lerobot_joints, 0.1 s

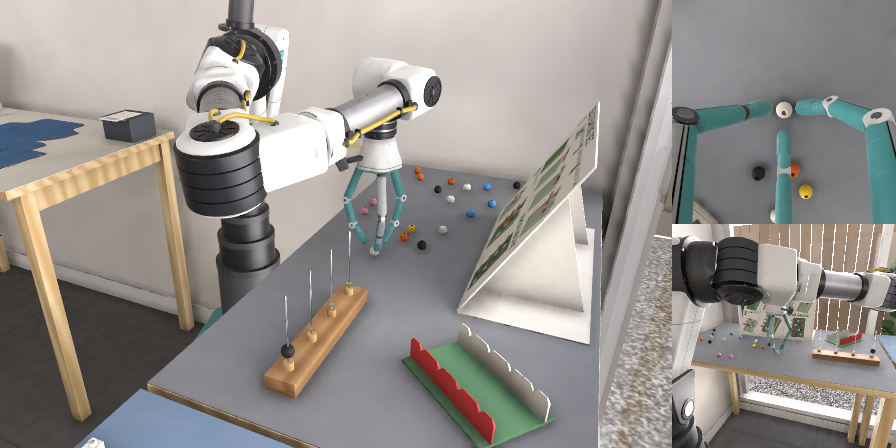R joints 70 75 -58 134 -92 98 133, 347 -254 832, 0 1 -100, -25 97 1, 28, tips 0 -20 200, 17 10 199, -18 10 200. Torso joints 236. Base. Camera 420 -1143 1283, -15 89 -43, 99 16 0
{"j1.pos": 69.8, "j2.pos": 74.8, "j3.pos": -58.1, "j4.pos": 134.4, "j5.pos": -92.4, "j6.pos": 97.9, "j7.pos": 132.7, "grip.pos": 16, "thumb_x.pos": 0.0, "thumb_y.pos": -20.2, "thumb_z.pos": 199.6, "index_x.pos": 17.3, "index_y.pos": 10.2, "index_z.pos": 199.4, "middle_x.pos": -17.7, "middle_y.pos": 10.3, "middle_z.pos": 199.5, "t1.pos": 236.5, "forward.pos": 0.0, "left.pos": 0.0, "turn_left.pos": 0.0}

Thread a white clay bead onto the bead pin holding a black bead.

{"j1.pos": 68.0, "j2.pos": 75.0, "j3.pos": -59.1, "j4.pos": 134.4, "j5.pos": -94.6, "j6.pos": 96.0, "j7.pos": 132.1, "grip.pos": 16, "thumb_x.pos": 0.0, "thumb_y.pos": -20.3, "thumb_z.pos": 199.6, "index_x.pos": 17.1, "index_y.pos": 9.9, "index_z.pos": 199.3, "middle_x.pos": -17.5, "middle_y.pos": 9.7, "middle_z.pos": 199.4, "t1.pos": 236.5, "forward.pos": 0.0, "left.pos": 0.0, "turn_left.pos": 0.0}
